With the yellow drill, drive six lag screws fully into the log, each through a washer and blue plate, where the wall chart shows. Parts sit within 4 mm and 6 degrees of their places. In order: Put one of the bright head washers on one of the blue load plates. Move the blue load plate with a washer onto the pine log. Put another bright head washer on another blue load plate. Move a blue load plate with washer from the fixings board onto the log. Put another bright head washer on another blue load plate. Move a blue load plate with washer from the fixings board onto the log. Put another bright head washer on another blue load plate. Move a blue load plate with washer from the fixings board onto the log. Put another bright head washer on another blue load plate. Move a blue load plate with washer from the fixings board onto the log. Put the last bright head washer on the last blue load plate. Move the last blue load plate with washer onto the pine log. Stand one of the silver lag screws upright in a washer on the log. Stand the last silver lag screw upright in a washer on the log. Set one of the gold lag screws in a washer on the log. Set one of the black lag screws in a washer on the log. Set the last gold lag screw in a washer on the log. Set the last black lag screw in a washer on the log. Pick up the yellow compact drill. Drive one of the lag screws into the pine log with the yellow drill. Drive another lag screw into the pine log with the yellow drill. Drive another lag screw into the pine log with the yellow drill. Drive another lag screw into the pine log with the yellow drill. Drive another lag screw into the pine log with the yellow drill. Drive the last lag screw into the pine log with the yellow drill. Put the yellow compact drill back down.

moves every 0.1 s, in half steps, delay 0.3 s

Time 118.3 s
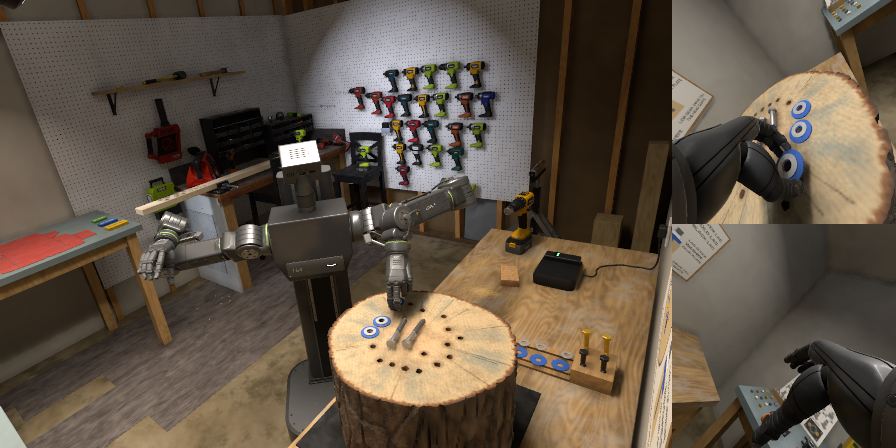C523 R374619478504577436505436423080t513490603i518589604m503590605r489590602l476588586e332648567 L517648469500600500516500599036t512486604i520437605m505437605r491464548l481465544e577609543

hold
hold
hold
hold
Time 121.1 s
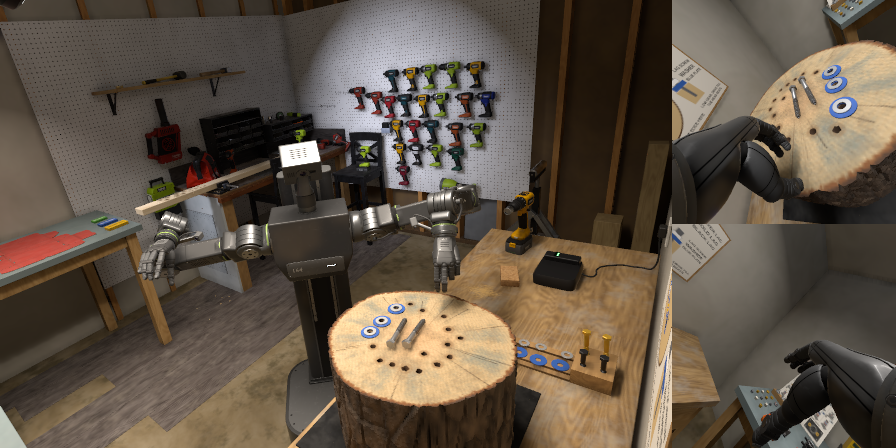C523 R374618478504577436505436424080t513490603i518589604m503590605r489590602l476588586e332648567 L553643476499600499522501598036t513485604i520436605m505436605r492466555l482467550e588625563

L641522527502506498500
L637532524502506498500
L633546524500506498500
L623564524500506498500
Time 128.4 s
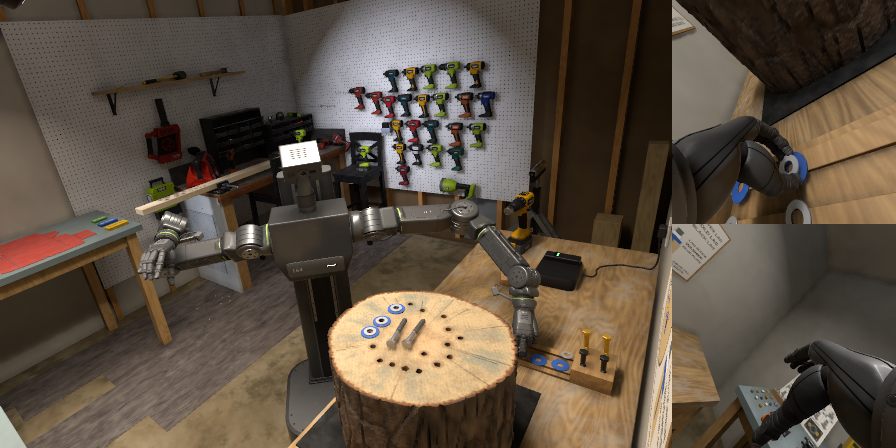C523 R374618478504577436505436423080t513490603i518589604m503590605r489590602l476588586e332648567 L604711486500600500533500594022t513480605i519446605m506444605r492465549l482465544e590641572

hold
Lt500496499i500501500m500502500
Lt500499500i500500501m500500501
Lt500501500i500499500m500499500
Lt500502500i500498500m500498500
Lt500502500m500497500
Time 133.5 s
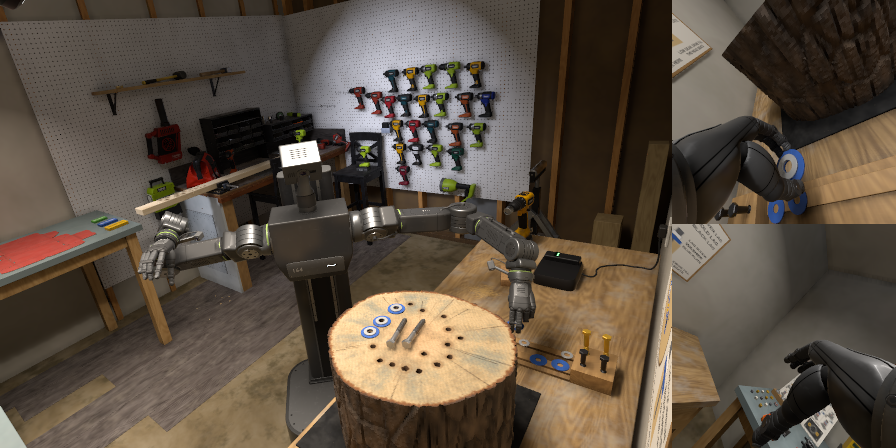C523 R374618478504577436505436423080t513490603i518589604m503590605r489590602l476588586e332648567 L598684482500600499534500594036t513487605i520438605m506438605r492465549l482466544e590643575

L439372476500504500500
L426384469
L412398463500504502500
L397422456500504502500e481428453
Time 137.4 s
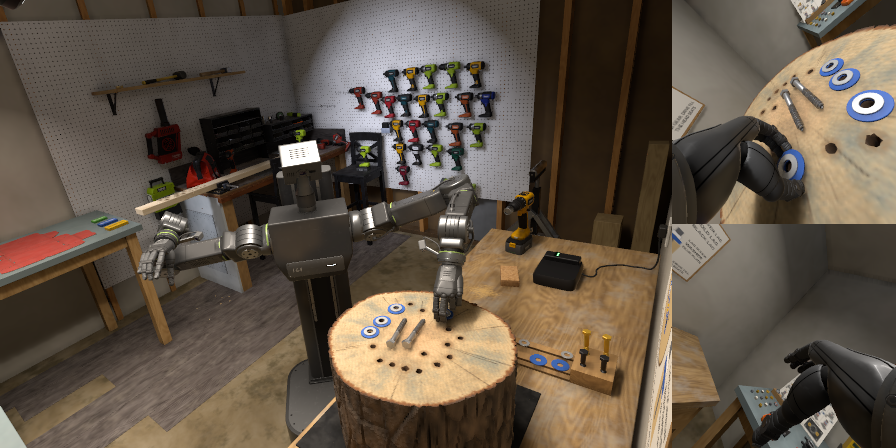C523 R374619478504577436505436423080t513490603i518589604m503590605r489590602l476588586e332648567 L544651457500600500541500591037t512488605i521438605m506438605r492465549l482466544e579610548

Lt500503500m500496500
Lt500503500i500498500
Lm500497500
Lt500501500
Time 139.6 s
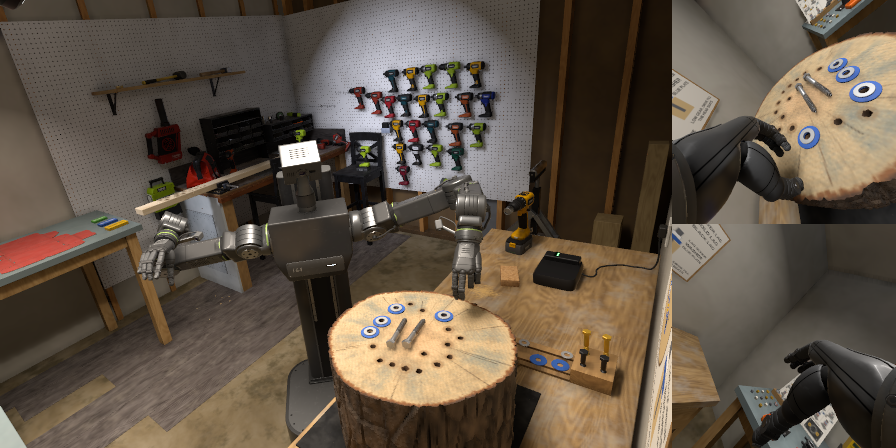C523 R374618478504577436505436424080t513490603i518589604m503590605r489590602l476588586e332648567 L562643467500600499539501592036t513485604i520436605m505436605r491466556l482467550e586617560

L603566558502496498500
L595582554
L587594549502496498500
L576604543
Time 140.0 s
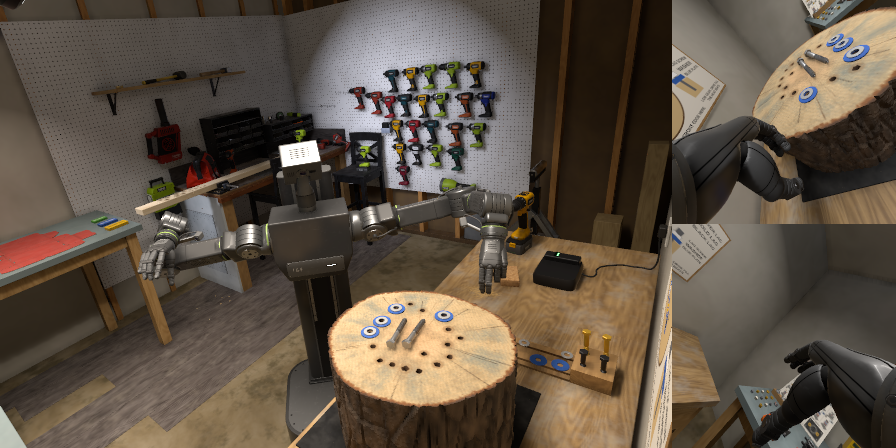C523 R374618478504577436505436423080t513490603i518589604m503590605r489590602l476588586e332648567 L580649477499600499537501593036t513485604i520436605m505436605r491466556l482467550e589631569

L566612538e498564534
L558618534
L554620533500498498500
L552620531
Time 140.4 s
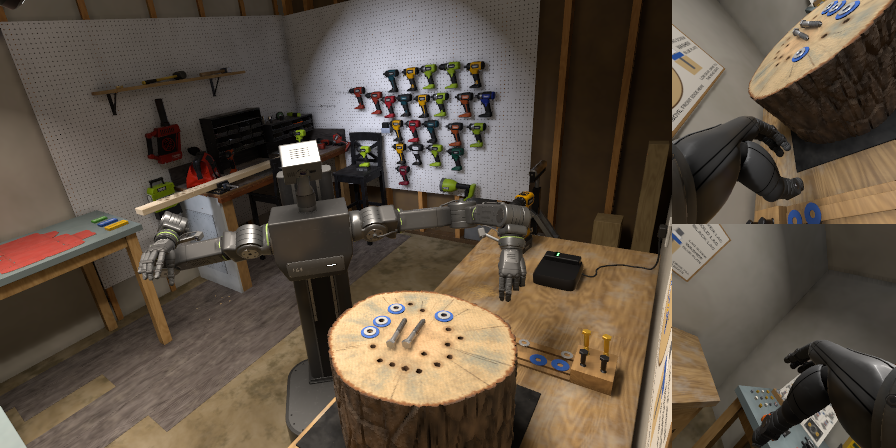C523 R374618478504577436505436423080t513490603i518589604m503590605r489590602l476588586e332648567 L593663484499600499535501594036t513485604i520436605m505436605r491466556l482467550e590641574

L550620529
L546614527500498500500
L541604525e495518510
L533584522
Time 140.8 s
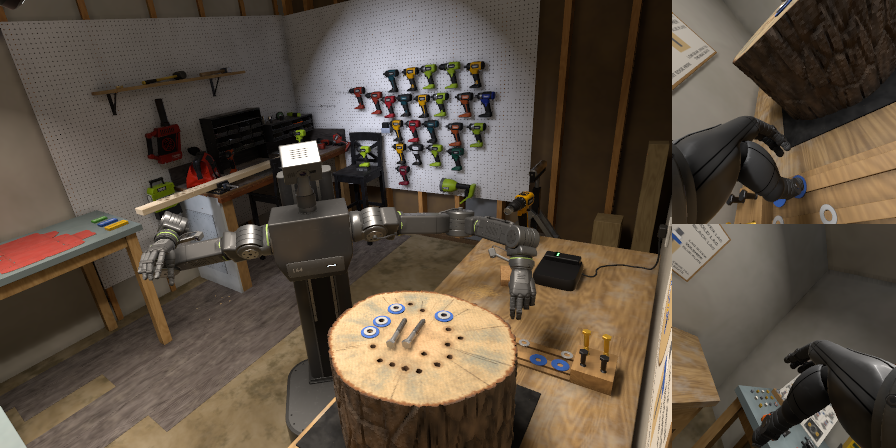C523 R374618478504577436505436423080t513490603i518589604m503590605r489590602l476588586e332648567 L604685490500600500535500594036t513485604i520436605m505436605r491466556l482467550e589652580

L525562518500498498500
L515536511
hold
hold
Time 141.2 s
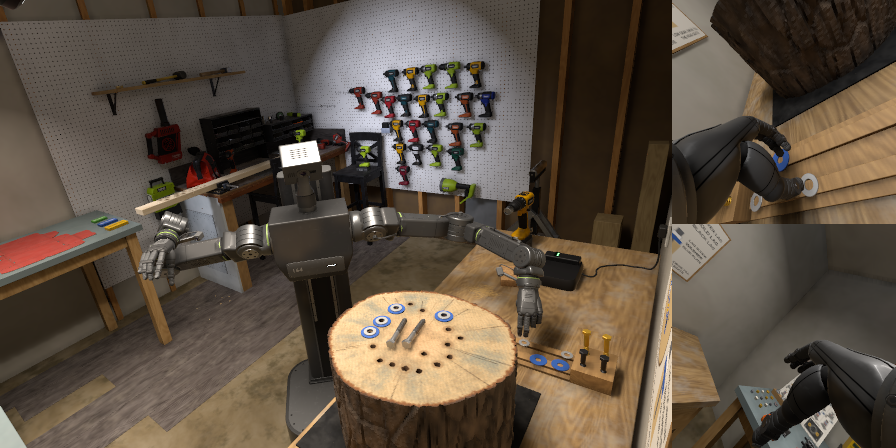C523 R374618478504577436505436423080t513490603i518589604m503590605r489590602l476588586e332648567 L610701494499600500534500594036t513485604i520436605m505436605r491466556l482467550e588654581

hold
hold
hold
hold
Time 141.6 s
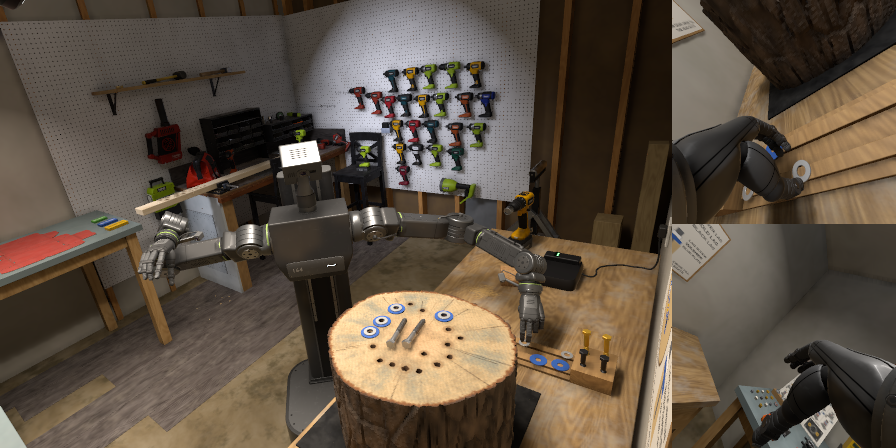C523 R374618478504577436505436423080t513490603i518589604m503590605r489590602l476588586e332648567 L612705495500600500533500594036t513485604i520436605m505436605r491466556l482467550e588655581

L498498500
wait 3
L498510502
L498522502
L500528502
L500528502
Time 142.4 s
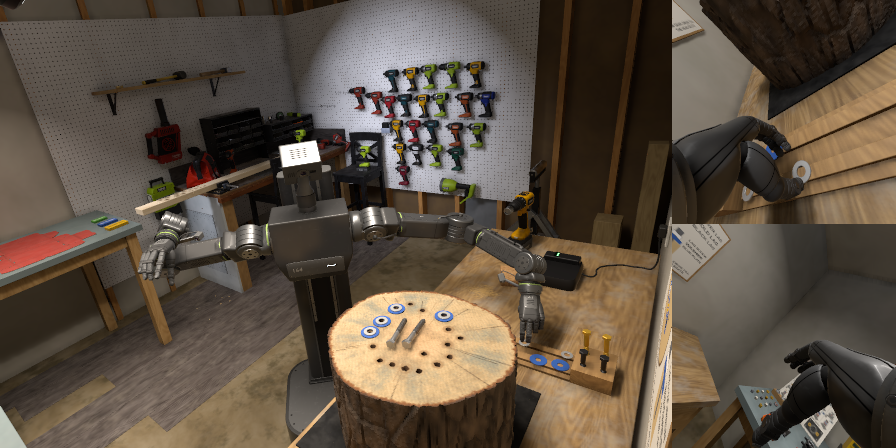C523 R374618478504577436505436423080t513490603i518589604m503590605r489590602l476588586e332648567 L612706495500600500533500594036t513485604i520436605m505436605r491466556l482467550e588655581

L500526500
L500522500
L500514500
hold
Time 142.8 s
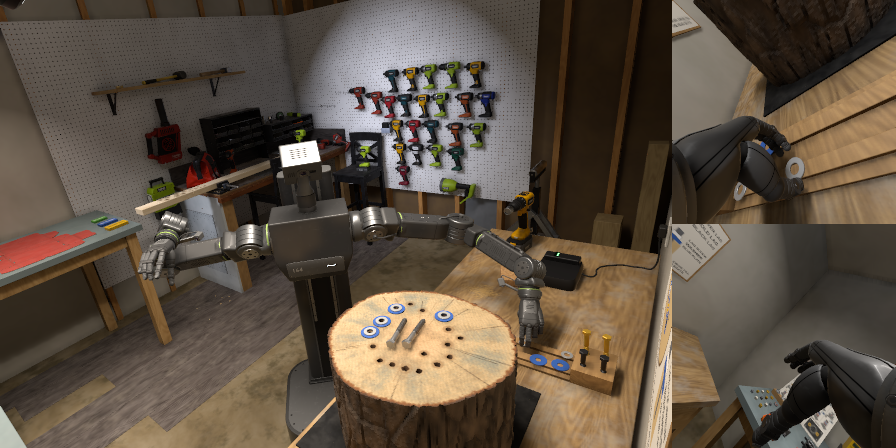C523 R374618478504577436505436423080t513490603i518589604m503590605r489590602l476588586e332648567 L612711495500600500533500594036t513485604i520436605m505436605r491466556l482467550e588656580

hold
hold
hold
Lt500495500i500505500m500505500
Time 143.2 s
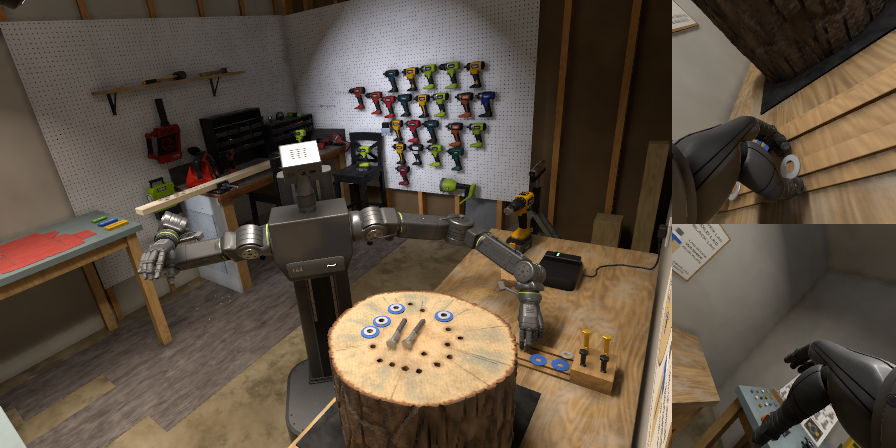C523 R374618478504577436505436423080t513490603i518589604m503590605r489590602l476588586e332648567 L612713495500600500533500594036t513485604i520436605m505436605r491466556l482467550e588656580

hold
Li500505500m500505500
Lt500496500i500505500m500505500
Lt500501500i500505500m500505500
Li500505500m500505500
Li500505500m500501500
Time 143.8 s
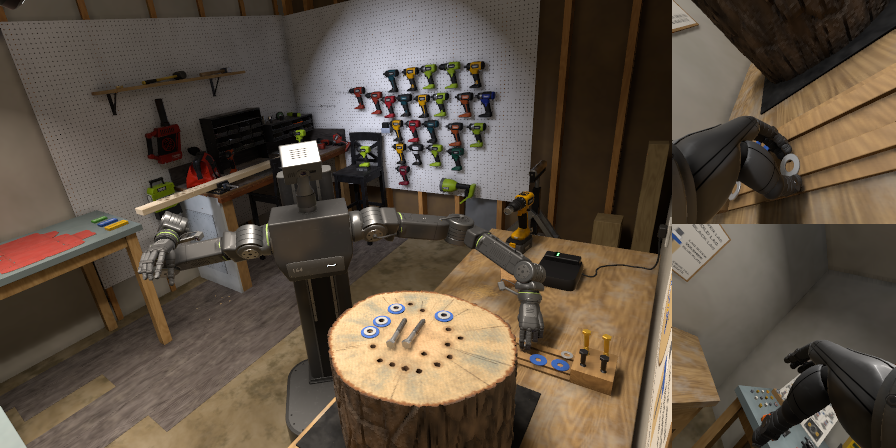C523 R374618478504577436505436423080t513490603i518589604m503590605r489590602l476588586e332648567 L612713495500600500533500594027t513481604i520441605m505441605r491466556l482467550e588656580

Lt500495499i500501499m500501499
Lt500492499m500501499r500500498l500500498
hold
Lt500495499i500501500m500503499r500500497
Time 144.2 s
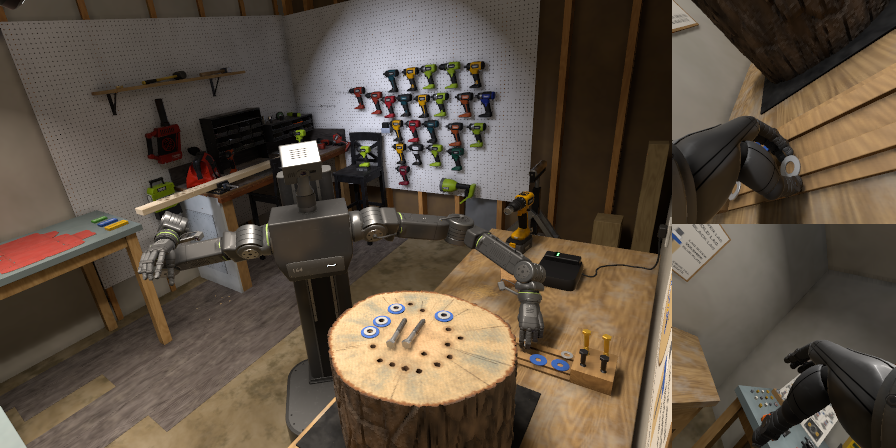C523 R374618478504577436505436423080t513490603i518589604m503590605r489590602l476588586e332648567 L612713495500600500533500594025t513483604i520446606m505445606r491466556l482467550e588656580

Ll501500498
Li500502500r500500498
Lr500499498
Ll500499499
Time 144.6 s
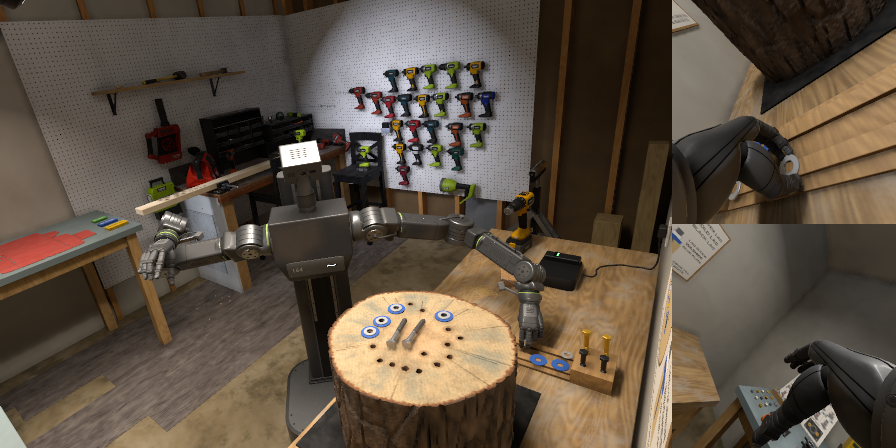C523 R374618478504577436505436423080t513490603i518589604m503590605r489590602l476588586e332648567 L612713495500600500533500594023t513480604i520445605m506444605r491466553l482467548e588656580

hold
L498496502
L498480496
L499464488e507476488
L500464472
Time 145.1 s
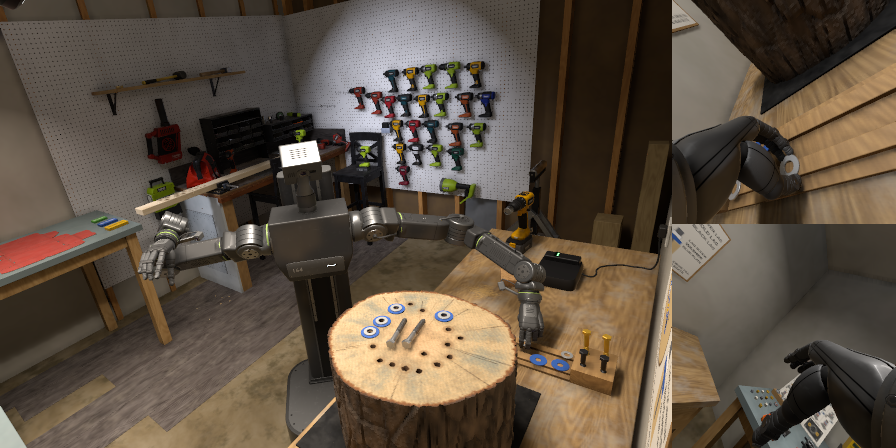C523 R374618478504577436505436423080t513490603i518589604m503590605r489590602l476588586e332648567 L612712495500600500533500594023t513481604i520445605m506444605r491466551l482466546e588656580

L500478460e509456456
L505488456
L507492454t501494499i499502499m500504499r500499499l500500499
L508496442t501493499i499503499
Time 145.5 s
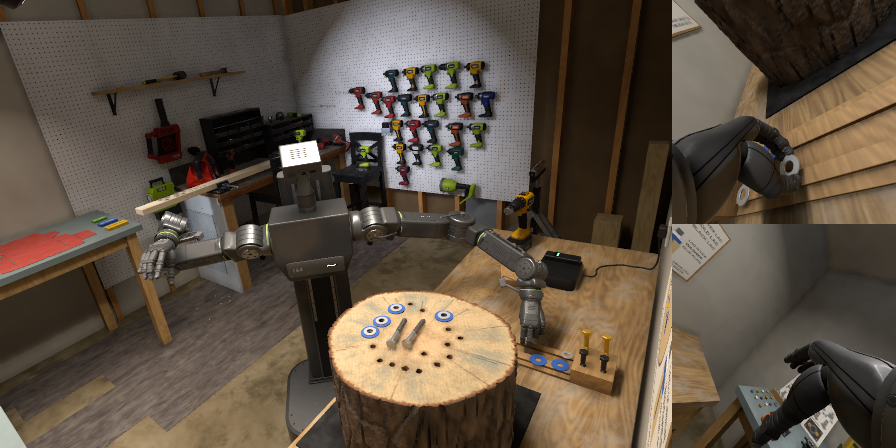C523 R374618478504577436505436424080t513490603i518589604m503590605r489590602l476588586e332648567 L611708492500600500534500594023t513481604i520445605m506444605r491466551l482466546e589653578

L504502430r500499498
L500510436l500500499
L497518456t500493499
L497516480r500500499l500499499
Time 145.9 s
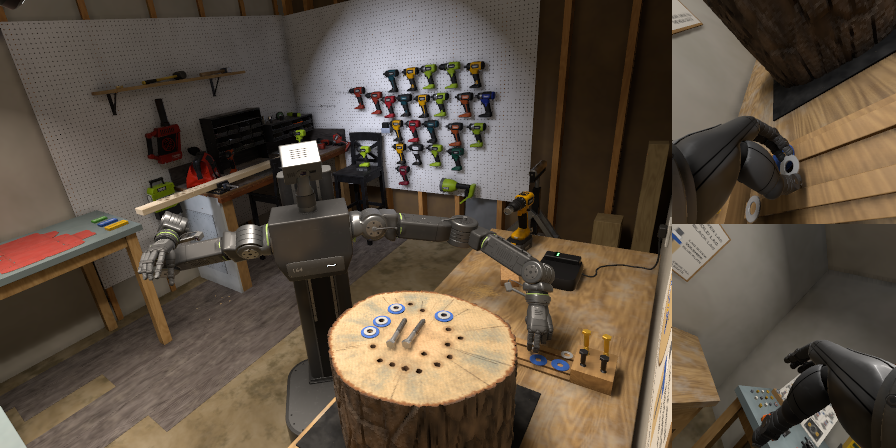C523 R374618478504577436505436424080t513490603i518589604m503590605r489590602l476588586e332648567 L613708484500600500533500594023t513480604i520446605m506444605r492465550l482466545e588654570

hold
hold
L500500500
hold
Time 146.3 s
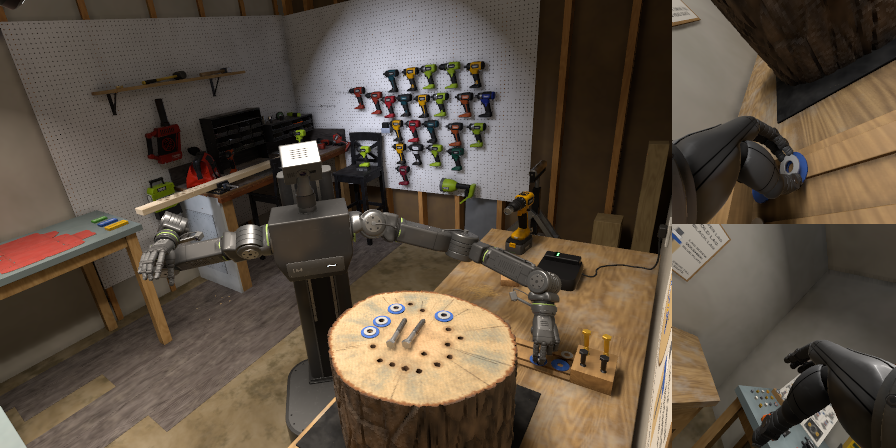C523 R374618478504577436505436423080t513490603i518589604m503590605r489590602l476588586e332648567 L613711476500600500534500594022t513480604i520446605m506444605r492465549l481465544e585662560

hold
Lt500496499i500501500m500502499
Lt500499500i500501500m500501500
Lt500501500i500499500m500499500
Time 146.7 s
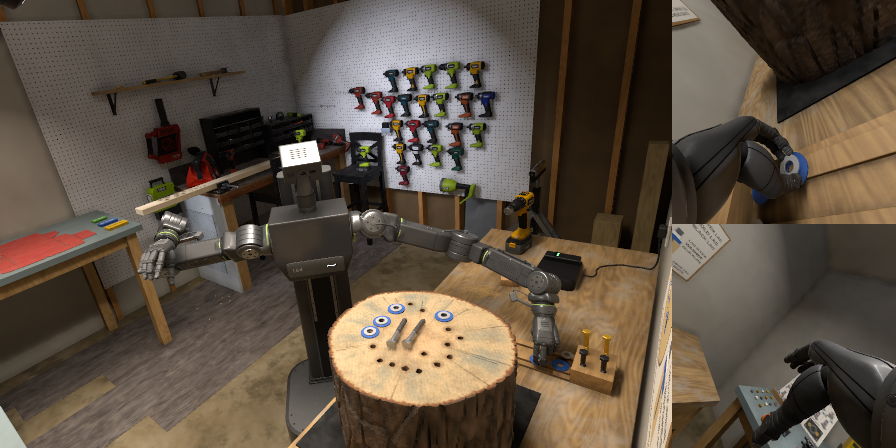C523 R374618478504577436505436423080t513490603i518589604m503590605r489590602l476588586e332648567 L613711476500600500533500594022t513480604i520446605m506444605r492465549l481465544e585662560

Lt500502500i500498500m500498500
Lt500502500i500497500m500497500
Lt500502500i500497500m500496500
Lt500507500i500491500m500489500r500500502l500501502
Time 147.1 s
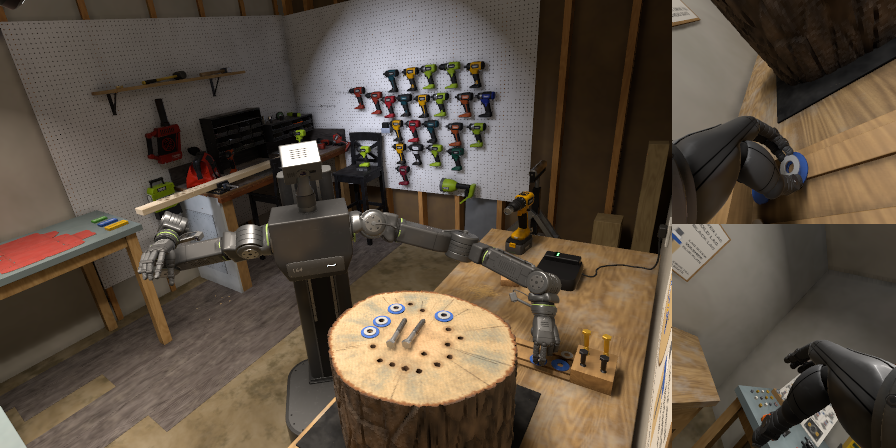C523 R374618478504577436505436423080t513490603i518589604m503590605r489590602l476588586e332648567 L613711476500600500533500594025t513482604i520444605m506444605r492465549l481465544e585662560

Lt500511500i500487500m500483500
Lt499508500m500488500r500503503
Li500493500m500495500r500502503l501501503
Lr500501503
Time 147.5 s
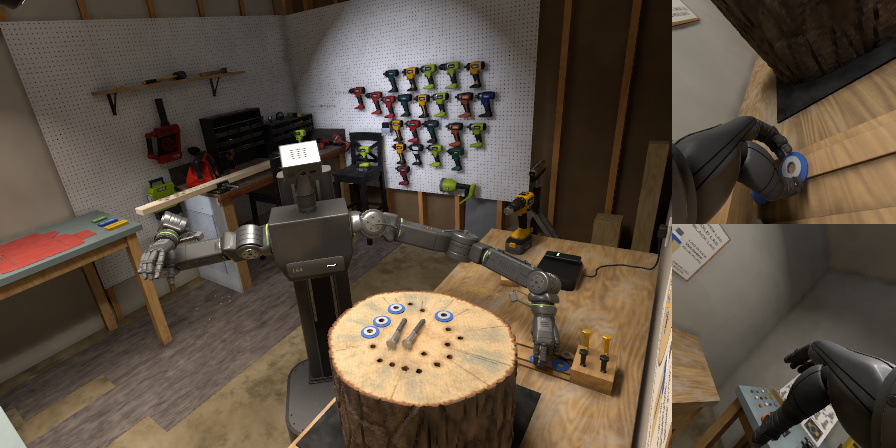C523 R374618478504577436505436423080t513490603i518589604m503590605r489590602l476588586e332648567 L613711476500600500533500594041t513488605i520436605m506433605r492465550l481466545e585662560

Lm500501500r500500502l501501503
Lr500500502
L500502502
L500506502r500500501l500500501
L502510502
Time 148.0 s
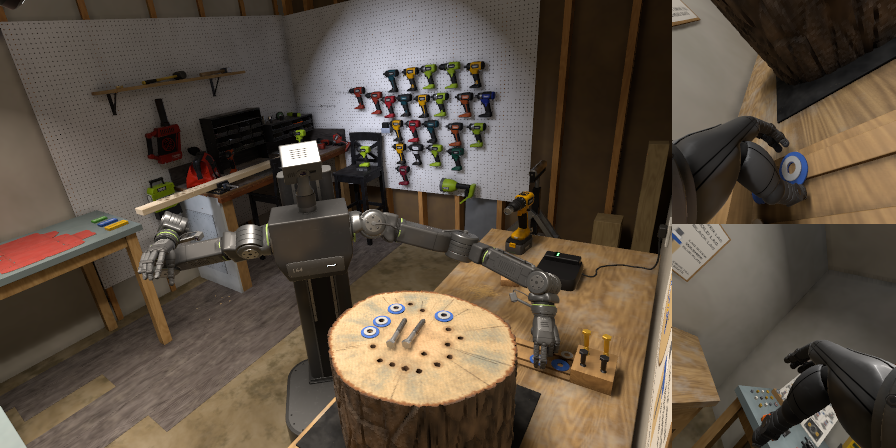C523 R374618478504577436505436423080t513490603i518589604m503590605r489590602l476588586e332648567 L613711476500600500533500594051t512492604i520429605m506428605r492467554l482467549e585662560

L502508502r500500501
hold
hold
hold
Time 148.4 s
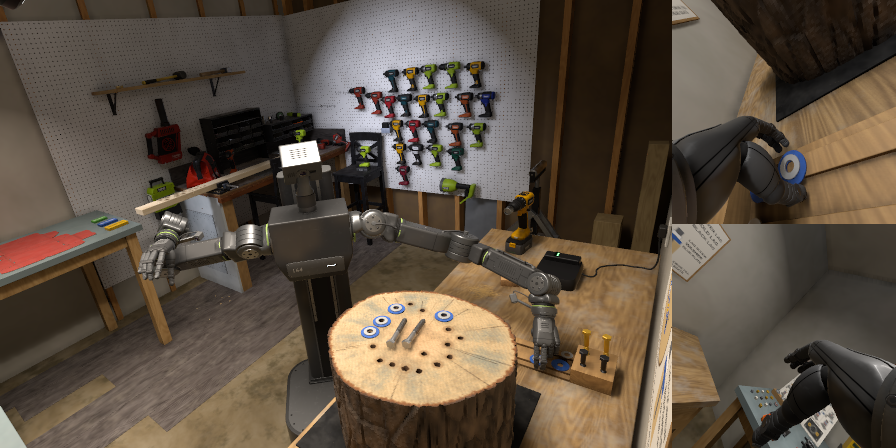C523 R374618478504577436505436423080t513490603i518589604m503590605r489590602l476588586e332648567 L613712476500600500533500594051t512493604i520429605m506428605r492467555l482467550e585663560

Lt500498500i500503500m500502500
Lt500495500i500505500m500505500
Li500505500
Lt500495500i500505500m500505500
Lt500496500i500505500m500505500
Lt500496500i500505500m500505500
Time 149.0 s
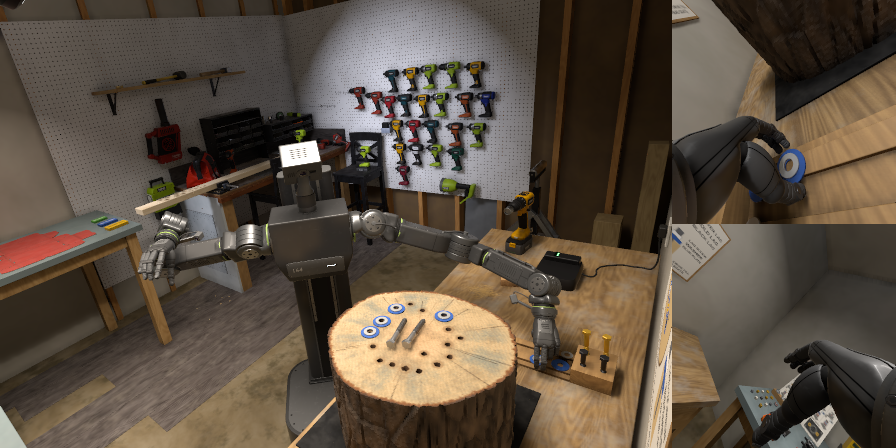C523 R374618478504577436505436423080t513490603i518589604m503590605r489590602l476588586e332648567 L613712476500600500533500594044t512489605i520433605m506432605r492467555l482467550e585663559

Lt500501500i500499500m500505500
Li500499500m500505500
Lt501495500i500502500m500501500
Lt501490499i500505500m500502499r500500498l500500498
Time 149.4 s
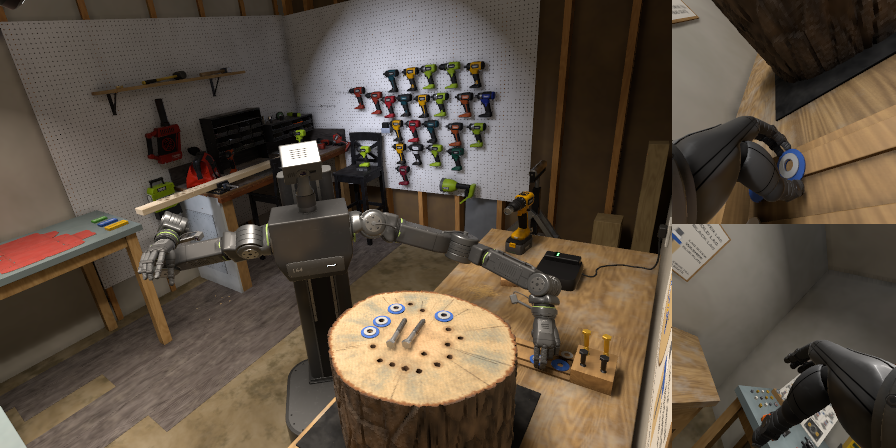C523 R374618478504577436505436423080t513490603i518589604m503590605r489590602l476588586e332648567 L613712476500600500533500594038t512487605i520436605m506436605r492467555l482467550e585663559

Ll501500498
Lt500491499i499505500m499504499r500500497
Li499505499l501500498
Lr500500498
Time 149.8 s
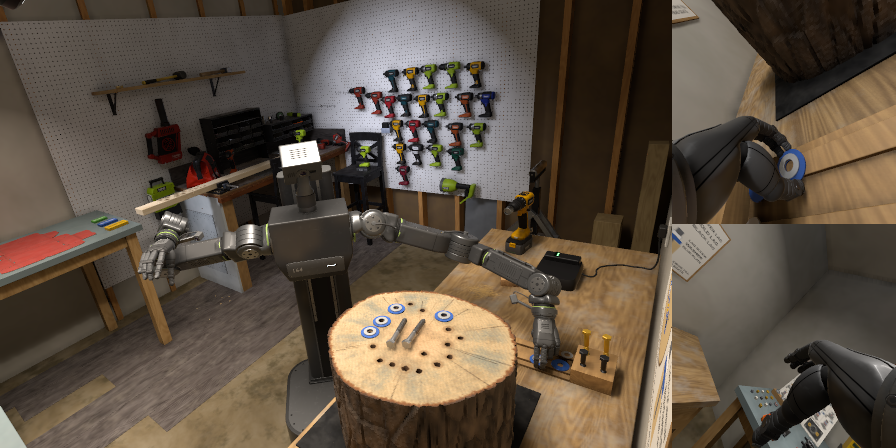C523 R374618478504577436505436423080t513490603i518589604m503590605r489590602l476588586e332648567 L613712476500600500533500594037t513487605i520437606m506437605r492467554l482467549e585663559

Lm500504499r500500498l500500498
hold
Lr500500498l500500498
L498490502
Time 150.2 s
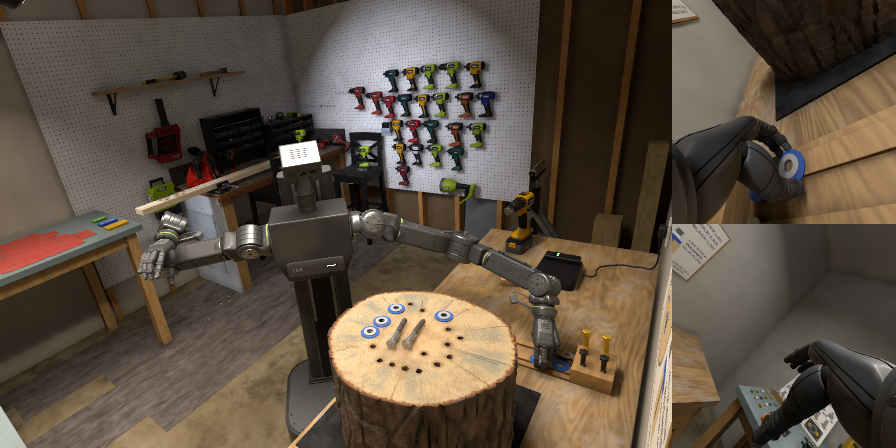C523 R374618478504577436505436423080t513490603i518589604m503590605r489590602l476588586e332648567 L613712476500600500533500594036t513487605i520437605m505437605r492467551l483467546e585663559

L498468502
L496440500
L490410495t501493499i500504500m500504500r500499499l500499499
L479388489t500495499i500503500m500503500
L465376482t500502501i500500501m500500501r500499505l500500505
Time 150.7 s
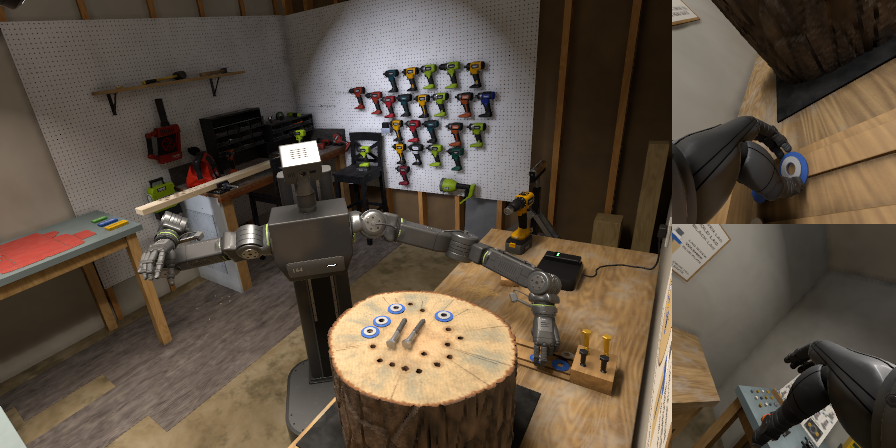C523 R374618478504577436505436423080t513490603i518589604m503590605r489590602l476588586e332648567 L613708476500600500533500594026t513480604i520441605m505441605r492467550l482467545e585661560

L463394484t499499501i500504500m500504500r500500506l500501506
L477434491t500499501i500504500
L488470497t500496500i500505500m500505500
Lt500495500i500505500m500504500
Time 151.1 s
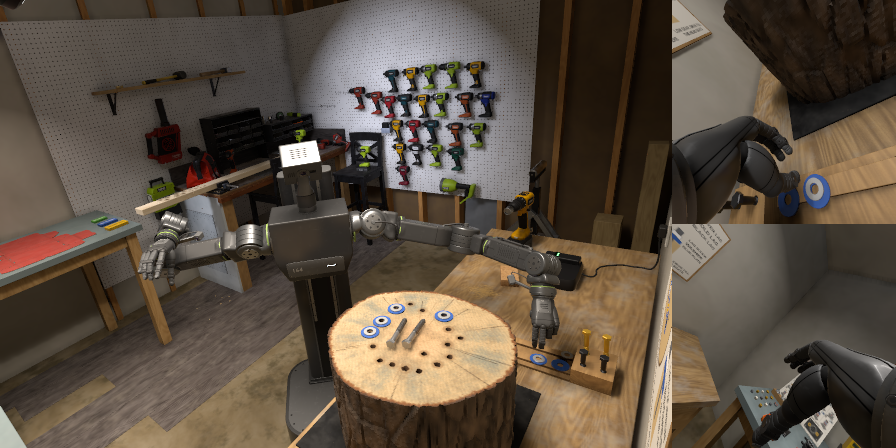C523 R374618478504577436505436423080t513490603i518589604m503590605r489590602l476588586e332648567 L610692474500600500533500594023t513478604i520442605m505442605r492466552l482467547e587656561

Lt500495500i500505500m500504500
Lt500496500i500505500m500505500
Lt500495500i500505500m500504500
Lt500495500i500505500m500505500
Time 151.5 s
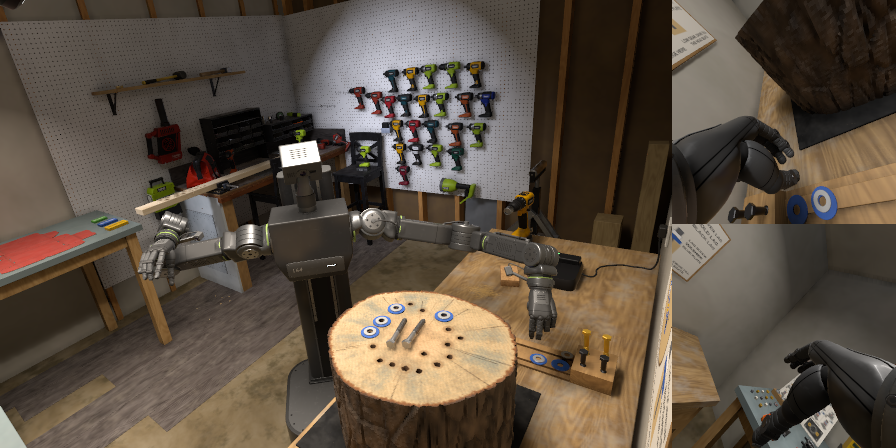C523 R374618478504577436505436423080t513490603i518589604m503590605r489590602l476588586e332648567 L607686473500600500533500594012t513473605i520449605m505449605r492466555l482467550e587654560

Li500506500m500505500
Lt500495500m500505500
L502506504t500506500i500492500m500493500
L506518506t500512500i500487500m500486500
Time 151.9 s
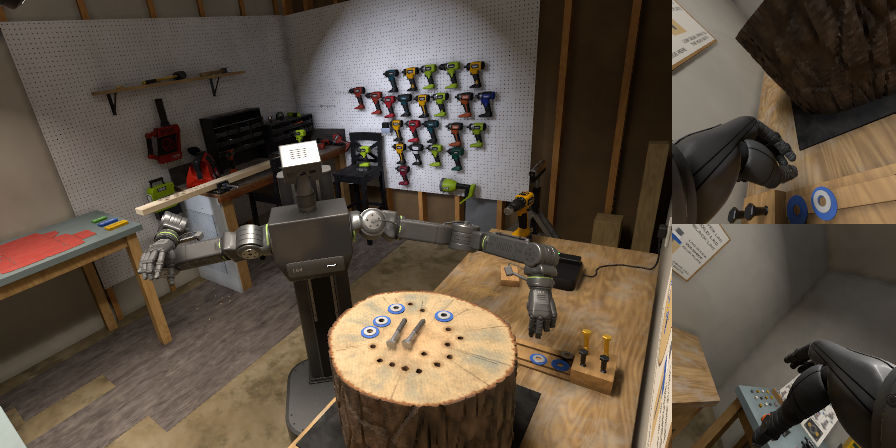C523 R374618478504577436505436423080t513490603i518589604m503590605r489590602l476588586e332648567 L607686473500600500533500594001t513468605i520455606m505454605r492466555l482467550e587654560

L513538509t500518500i501483500m500484500
L519558513t500519500i500485500m500482500
L523570515t500516500i500483500m500484500
L525574518
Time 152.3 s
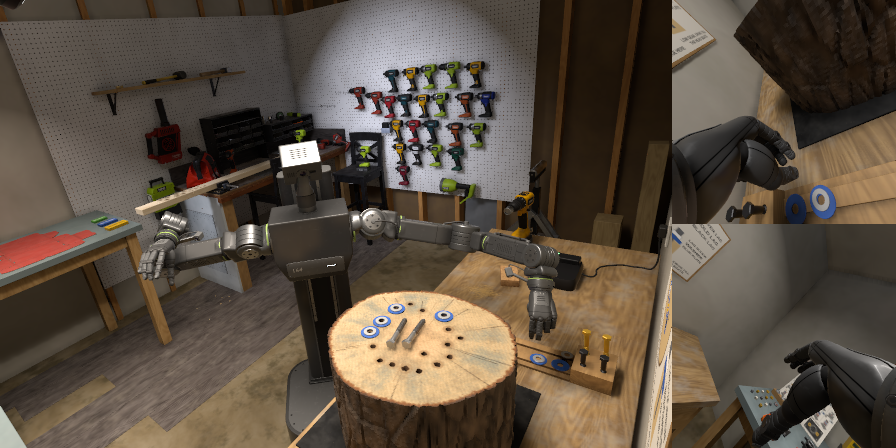C523 R374618478504577436505436423080t513490603i518589604m503590605r489590602l476588586e332648567 L608689473500600500533500594020t513477605i520445606m505444605r492466555l482467550e587655560

L523568517
L519558515
L513540511
L508522506
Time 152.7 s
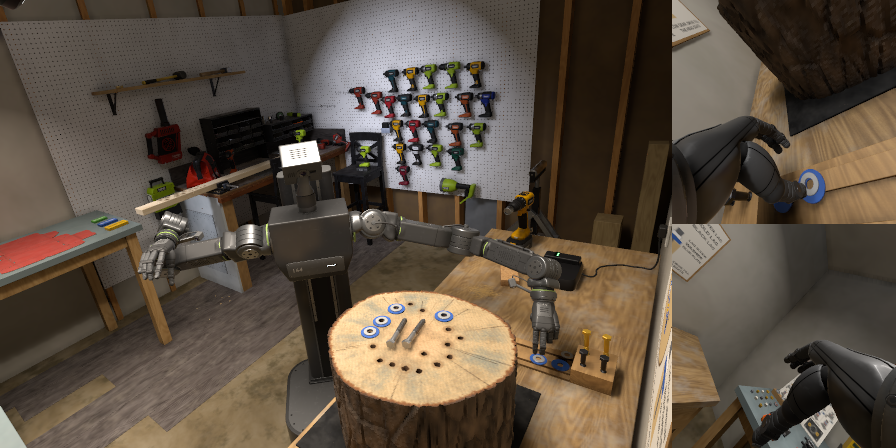C523 R374618478504577436505436423080t513490603i518589604m503590605r489590602l476588586e332648567 L612700475500600500533500594050t513492605i520430606m505429605r492466555l482467550e586658561

hold
hold
hold
hold
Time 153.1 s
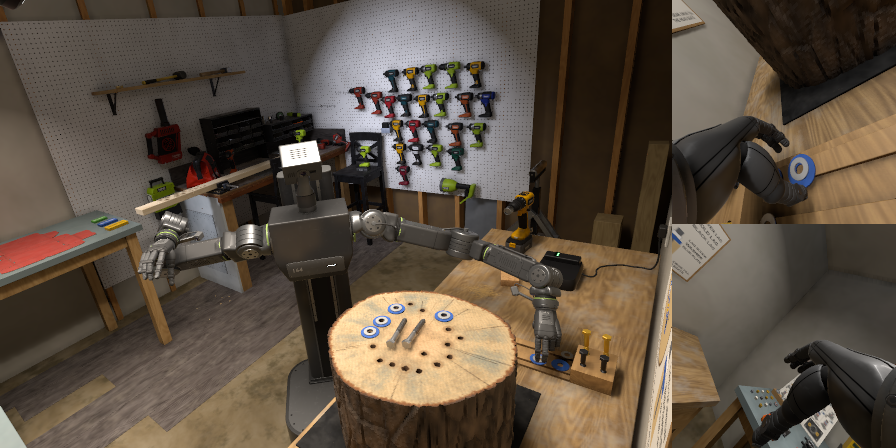C523 R374618478504577436505436423080t513490603i518589604m503590605r489590602l476588586e332648567 L614707477500600500533500594052t513493605i520428606m505428605r492466555l482467550e586661561

L498512502
L498524502
L498532504
L498530504
L498520502
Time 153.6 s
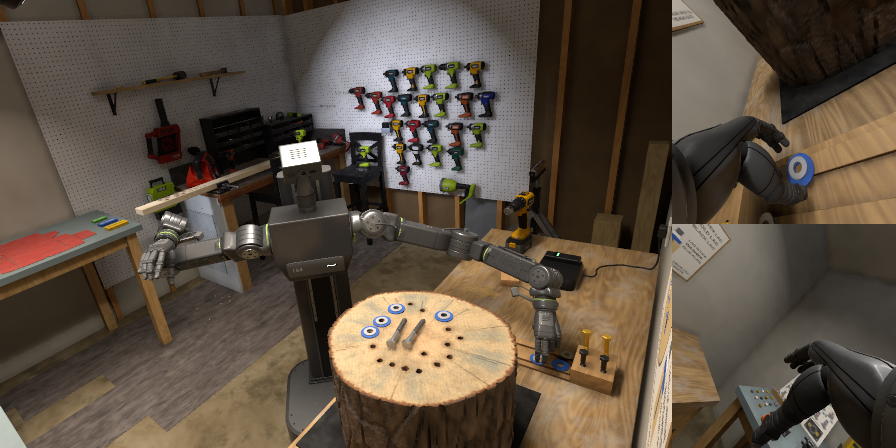C523 R374618478504577436505436423080t513490603i518589604m503590605r489590602l476588586e332648567 L614708477500600500533500594052t513493605i520428606m505428605r492466555l482467550e585662560

L498510502
hold
hold
hold
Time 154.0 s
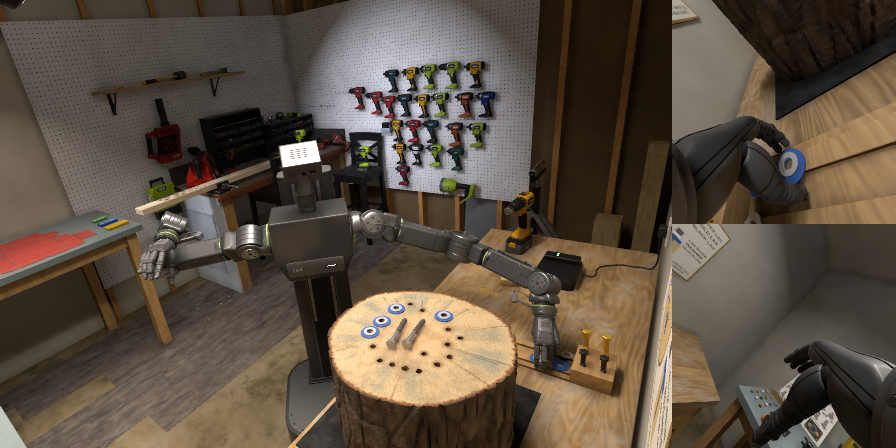C523 R374618478504577436505436423080t513490603i518589604m503590605r489590602l476588586e332648567 L614713477500600500533500594052t513493605i520428606m505428605r492466555l482467550e585663560

L500498502t500498500m500503500
Lt500496500i500503500m500505500
Lt500496500
Lt500496500m500505500
Lt500496500i500504500m500505500
Lt500496500i500504500m500505500
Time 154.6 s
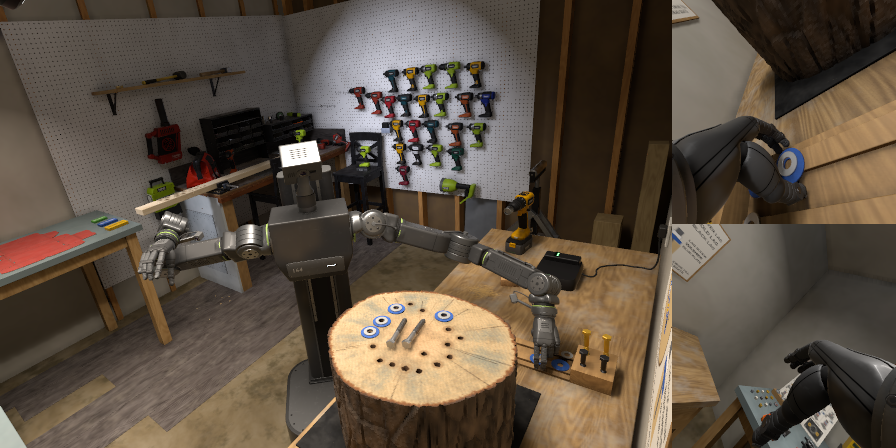C523 R374618478504577436505436423080t513490603i518589604m503590605r489590602l476588586e332648567 L614713477500600500533500594046t513490605i520430606m505432605r492466555l482467550e585663560

Lt500496500i500505500m500505500
Lt500501500i500506500m501500500
Li500507500m500499500
Lt500498499i500502499m500502499
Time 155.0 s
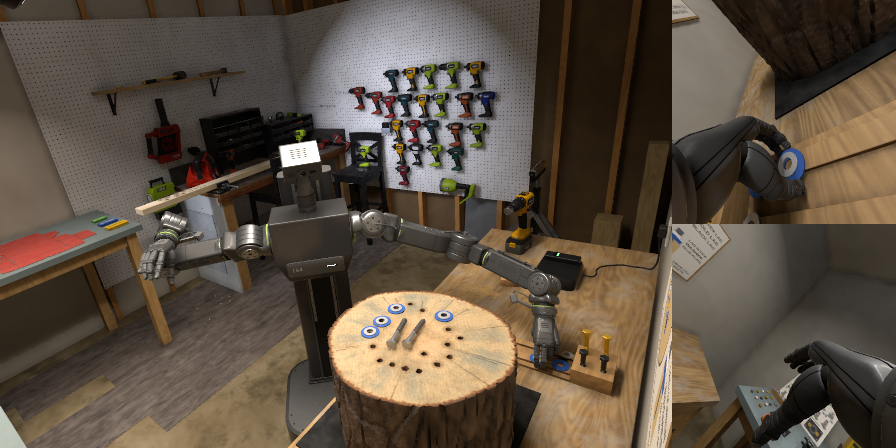C523 R374618478504577436505436423080t513490603i518589604m503590605r489590602l476588586e332648567 L614713477500600500533500594039t513487605i520434606m505436605r492466555l482467550e585663560

Lt500491499i499502499m500504499r500500499l500500499
Lt500491499r500500498l501500498
Lt500494500m500502500
Lm500503500r500500497l501500498
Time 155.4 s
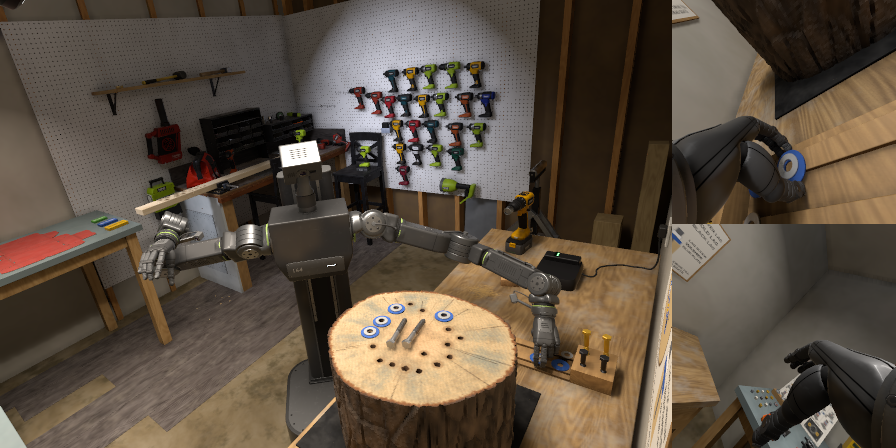C523 R374618478504577436505436423080t513490603i518589604m503590605r489590602l476588586e332648567 L614713477500600500533500594038t513488604i520437605m505437605r492466555l482467550e585663560

hold
Ll500500498
Lt501494499r500499499l500499499
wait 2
L500476502i500503500m500503499r499499499l500499499
